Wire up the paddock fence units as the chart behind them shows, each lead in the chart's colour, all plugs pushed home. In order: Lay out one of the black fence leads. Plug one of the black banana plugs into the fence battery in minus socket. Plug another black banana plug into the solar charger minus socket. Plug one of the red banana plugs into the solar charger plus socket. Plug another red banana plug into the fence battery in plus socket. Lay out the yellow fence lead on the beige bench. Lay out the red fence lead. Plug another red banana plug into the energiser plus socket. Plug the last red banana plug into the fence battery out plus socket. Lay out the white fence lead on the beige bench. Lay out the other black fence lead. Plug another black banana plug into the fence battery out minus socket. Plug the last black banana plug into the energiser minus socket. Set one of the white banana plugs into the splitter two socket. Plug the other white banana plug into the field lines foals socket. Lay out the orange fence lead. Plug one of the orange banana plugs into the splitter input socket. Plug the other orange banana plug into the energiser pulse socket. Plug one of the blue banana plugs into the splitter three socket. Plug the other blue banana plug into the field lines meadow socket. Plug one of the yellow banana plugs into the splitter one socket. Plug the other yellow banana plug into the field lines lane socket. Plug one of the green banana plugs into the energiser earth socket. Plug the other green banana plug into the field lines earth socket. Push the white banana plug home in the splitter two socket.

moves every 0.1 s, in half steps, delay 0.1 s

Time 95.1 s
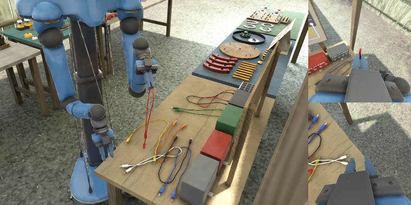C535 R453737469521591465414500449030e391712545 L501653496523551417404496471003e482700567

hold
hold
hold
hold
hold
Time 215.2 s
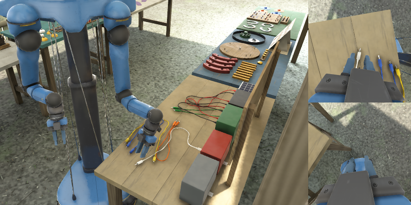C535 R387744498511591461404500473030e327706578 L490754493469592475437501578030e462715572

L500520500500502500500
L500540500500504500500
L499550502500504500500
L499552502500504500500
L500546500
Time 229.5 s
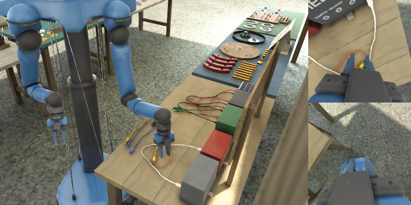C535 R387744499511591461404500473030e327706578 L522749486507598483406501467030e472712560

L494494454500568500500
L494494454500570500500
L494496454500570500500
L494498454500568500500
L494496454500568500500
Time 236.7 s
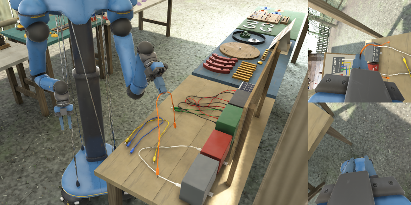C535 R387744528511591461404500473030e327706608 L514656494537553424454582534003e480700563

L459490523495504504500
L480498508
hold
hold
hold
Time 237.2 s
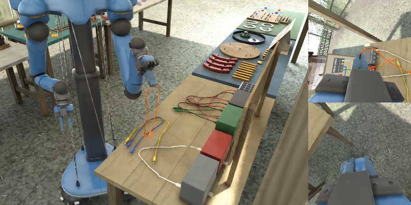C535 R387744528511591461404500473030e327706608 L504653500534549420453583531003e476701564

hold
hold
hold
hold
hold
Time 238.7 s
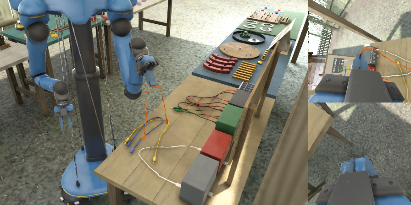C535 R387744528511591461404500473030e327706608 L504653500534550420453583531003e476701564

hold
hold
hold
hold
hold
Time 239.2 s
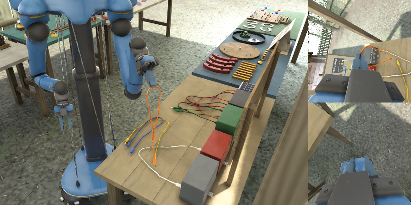C535 R387744528511591461404500473030e327706608 L504653499534550420453583531003e476701564

hold
hold
hold
hold
hold
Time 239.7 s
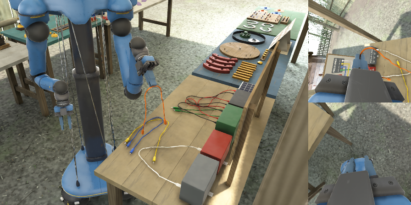C535 R387744528511591461404500473030e327706608 L504653500534550420453583531003e476701564

hold
hold
hold
hold
hold
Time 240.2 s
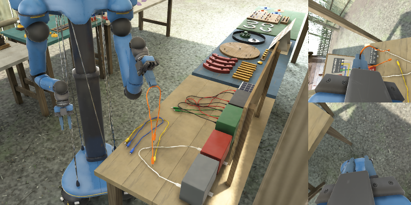C535 R387744528511591461404500473030e327706608 L504653500534550420453583531003e476701564

hold
hold
hold
hold
hold
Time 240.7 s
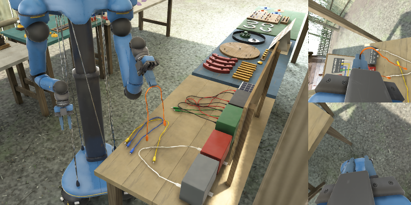C535 R387744528511591461404500473030e327706608 L504653500534550420453583531003e476701564

hold
hold
hold
hold
hold
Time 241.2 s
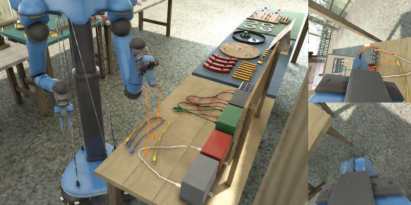C535 R387744528511591461404500473030e327706608 L504653500534550420453583531003e476701564

hold
hold
hold
hold
hold
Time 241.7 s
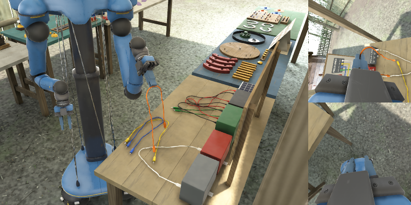C535 R387744528511591461404500473030e327706608 L504653500534550420453583531003e476701564

hold
hold
hold
hold
hold
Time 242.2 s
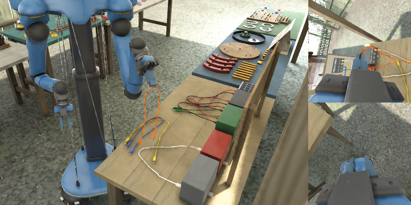C535 R387744528511591461404500473030e327706608 L504653500534550420453583531003e476701564

hold
hold
hold
hold
hold
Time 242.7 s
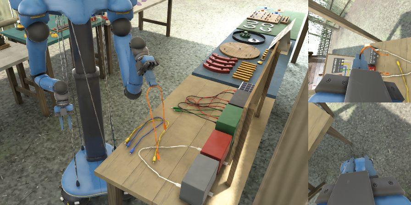C535 R387744528511591461404500473030e327706608 L504653500534550420453583531003e476701564

hold
hold
hold
hold
hold
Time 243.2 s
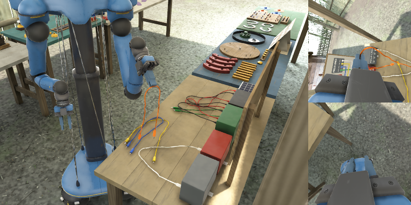C535 R387744528511591461404500473030e327706608 L504653500534550420453583531003e476701564

hold
hold
hold
hold
L519500511500492503500
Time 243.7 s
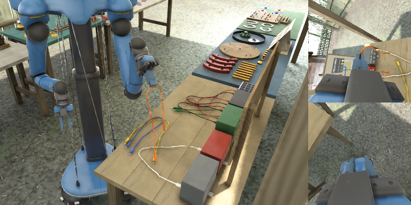C535 R387744528511591461404500473030e327706608 L504653500534550420453583531003e476701564

L543502523499486504500
L547502524499486504500
L527500514
hold
L498498499500498500500
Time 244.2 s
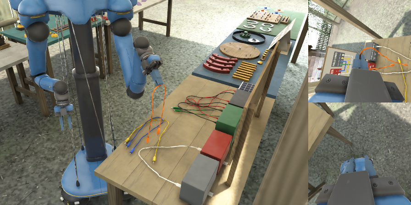C535 R387744528511591461404500473030e327706608 L512653504539551423448581527003e480701565

hold
hold
hold
hold
hold
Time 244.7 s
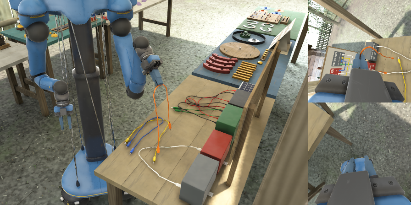C535 R387744528511591461404500473030e326706608 L512653503540551424448581526003e480701565

hold
hold
hold
hold
hold
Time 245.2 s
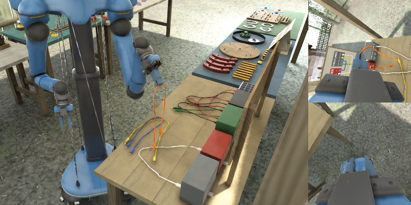C535 R387744528511591461404500473030e327706608 L512653503540551424448581526003e480701565

hold
hold
hold
hold
hold
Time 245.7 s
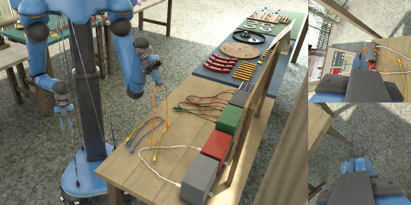C535 R387744528511591461404500473030e327706608 L512653503540551424448581526003e480701565

hold
hold
hold
hold
hold
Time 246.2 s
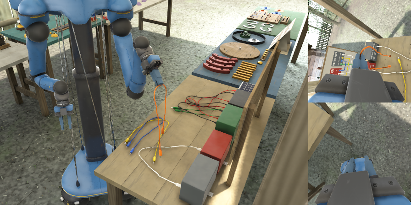C535 R387744528511591461404500473030e327706608 L512653503540551424448581526003e480701565

hold
hold
hold
hold
hold
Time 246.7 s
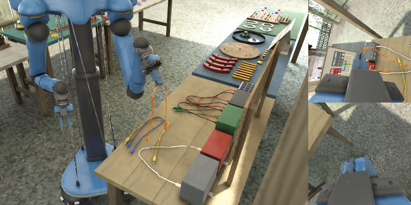C535 R387744528511591461404500473030e327706608 L512653503540551424448581526003e480701565

hold
hold
hold
hold
hold
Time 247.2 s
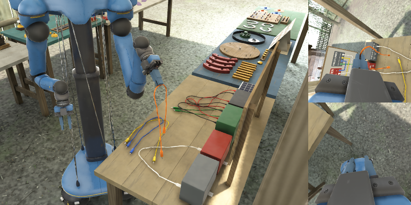C535 R387744528511591461404500473030e327706608 L512653503540551424448581526003e480701565

hold
hold
hold
hold
hold
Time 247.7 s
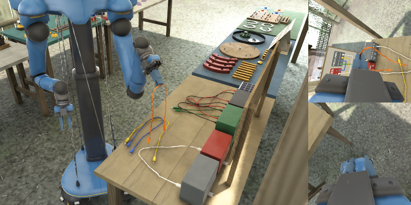C535 R387744528511591461404500473030e327706608 L512653503540551424448581526003e480701565

hold
hold
hold
hold
hold
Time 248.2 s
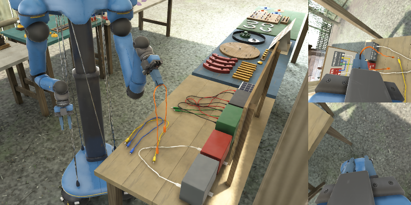C535 R387744528511591461404500473030e327706608 L512653503540551424448581526003e480701565

hold
hold
hold
hold
hold
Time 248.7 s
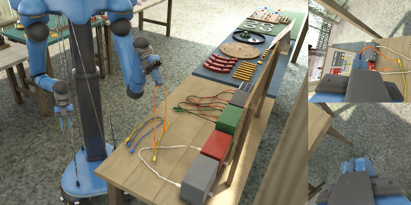C535 R387744528511591461404500473030e327706608 L512653503540551424448581526003e480701565

hold
hold
hold
hold
hold
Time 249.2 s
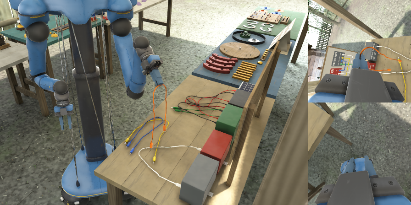C535 R387744528511591461404500473030e327706608 L512653503540551424448581526003e480701565

hold
hold
hold
hold
hold
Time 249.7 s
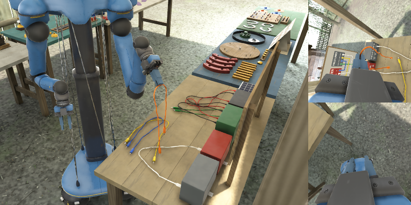C535 R387744528511591461404500473030e327706608 L512653503540551424448581526003e480701565

hold
hold
hold
hold
hold
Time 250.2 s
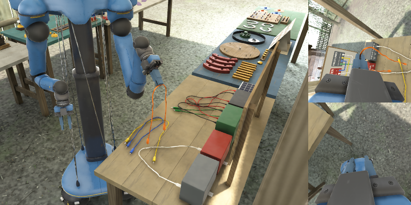C535 R387744528511591461404500473030e327706608 L512653503540551424448581526003e480701565

hold
hold
hold
hold
hold
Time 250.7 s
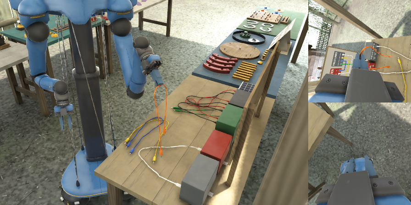C535 R387744528511591461404500473030e327706608 L512653503540551424448581526003e480701565

hold
hold
hold
hold
hold
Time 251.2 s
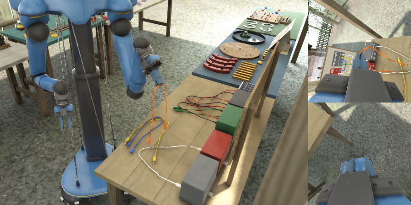C535 R387744528511591461404500473030e327706608 L512653503540551424448581526003e480701565

hold
hold
hold
hold
hold
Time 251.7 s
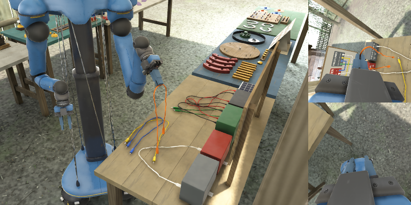C535 R387744528511591461404500473030e327706608 L512653503540551424448581526003e480701565

hold
hold
hold
hold
hold
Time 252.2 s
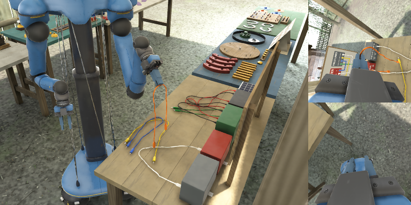C535 R387744528511591461404500473030e327706608 L512653503540551424448581526003e480701565

hold
hold
hold
hold
hold
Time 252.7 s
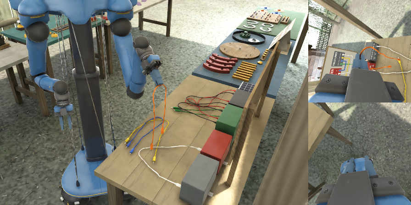C535 R387744528511591461404500473030e327706608 L512653503540551424448581526003e480701565

hold
hold
hold
hold
hold
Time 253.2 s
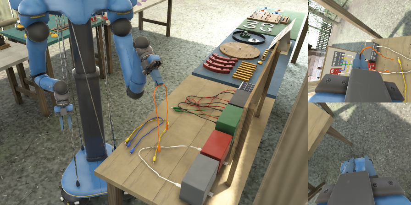C535 R387744528511591461404500473030e327706608 L512653503540551424448581526003e480701565

hold
hold
hold
hold
hold
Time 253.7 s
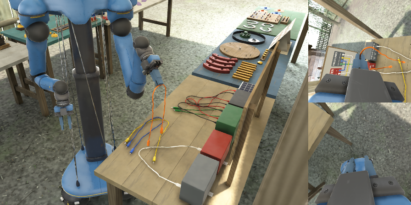C535 R387744528511591461404500473030e327706608 L512653503540551424448581526003e480701565

hold
hold
hold
hold
hold
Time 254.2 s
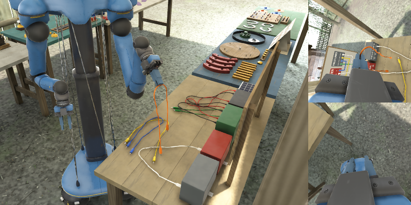C535 R387744528511591461404500473030e327706608 L512653503540551424448581526003e480701565

hold
hold
hold
hold
hold
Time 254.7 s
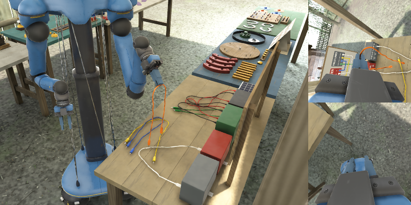C535 R387744528511591461404500473030e327706608 L512653503540551424448581526003e480701565

hold
hold
hold
hold
hold
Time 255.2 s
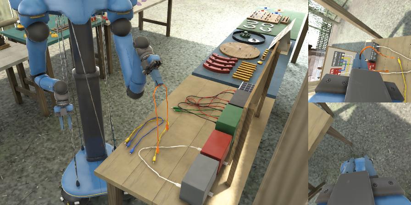C535 R387744528511591461404500473030e327706608 L512653503540551424448581526003e480701565

hold
B500500504
B502502515
B505503530
B507505543
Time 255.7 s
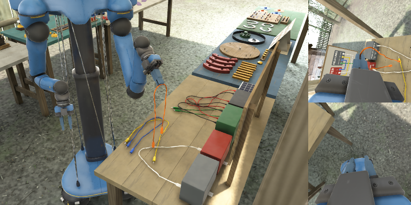C535 R388744528512591461404500471030e327706606 L514653505542551424447581525003e481701566

B509506555
B511507564
B512507569
B512508571
B512508572
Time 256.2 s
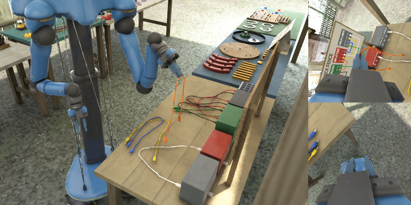C535 R412744523519591464412500452030e335706587 L539653528556551435443581514003e494701581

B511507568
B509506561
B508505551
B507504539
B504503526
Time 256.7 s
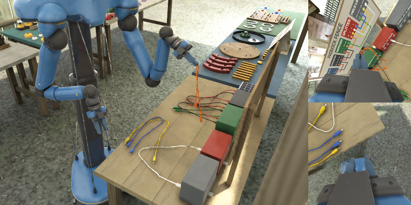C535 R439744525527591470427500432030e349706568 L561653560570551450441581499003e504701600

B501501511
hold
hold
hold
hold
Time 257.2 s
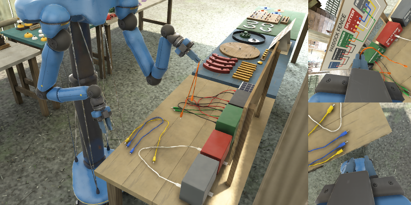C535 R443744526529591471430500429030e352706565 L564653567573551454442581497003e505701604

hold
hold
hold
hold
hold
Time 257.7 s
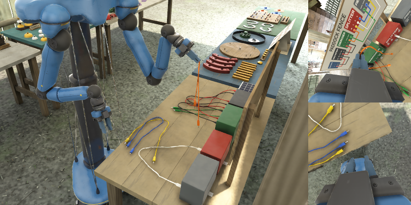C535 R444744526529591471430500429030e352706565 L564653567573551454442581497003e505701604

hold
hold
hold
hold
hold
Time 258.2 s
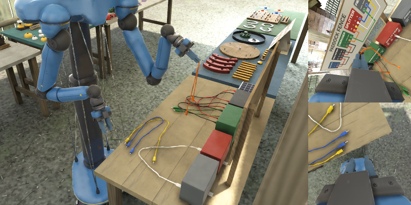C535 R444744526529591471430500429030e352706565 L564653567573551454442581497003e505701604

hold
hold
hold
hold
hold
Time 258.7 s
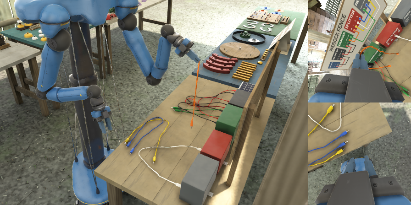C535 R443744526529591471430500429030e352706565 L564653567573551454442581497003e505701604

hold
hold
hold
hold
L502500501
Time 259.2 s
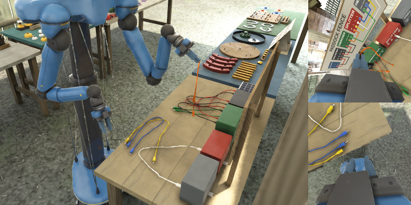C535 R444744526529591471430500429030e352706565 L564653567573551454442581497003e505701604

L510502500492494504500
L521504498486486510500
L540510496478480516500
L552516496472474522500
L558528495469468529500
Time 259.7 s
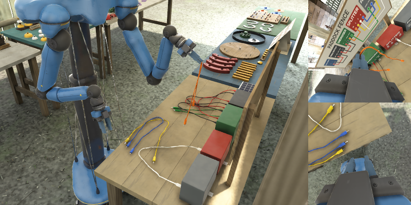C535 R443744526529591471430500429030e352706565 L569654566573551455437576483003e506701605

L551540494470468532500
L520554492483480527500
L484566488495494521500
L453572483499500519500
L434574479500504517500
